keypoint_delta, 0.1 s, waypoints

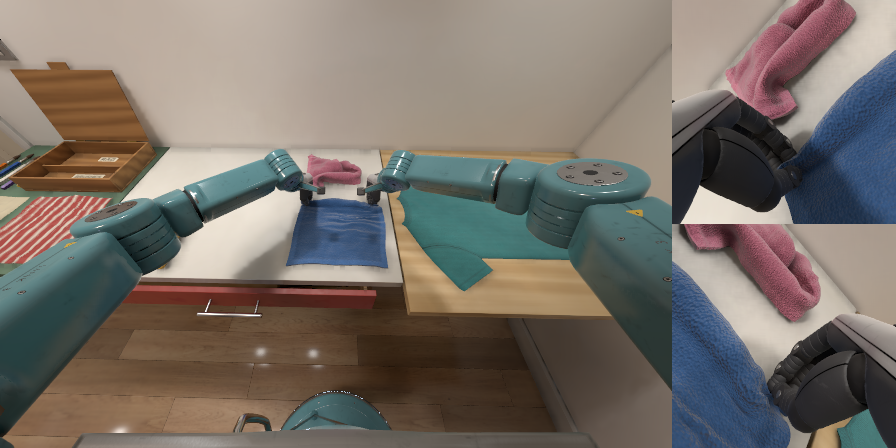R 115 499 504, 0 100 -2, -11 2 99, 0, tips 16 52 117, 21 56 123, 5 53 121. L -92 498 506, 0 100 -2, -10 -2 -99, 0, tips 17 -44 120, 21 -59 124, 4 -57 122. Base. Head 0 50. Camera 623, 0 77 64, 100 0 0

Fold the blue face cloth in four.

R501503499500500499500500499t504514493i499482492m500496499 L499504498500501500500501500t503476487i499521491m501506498 B500500500 E496501
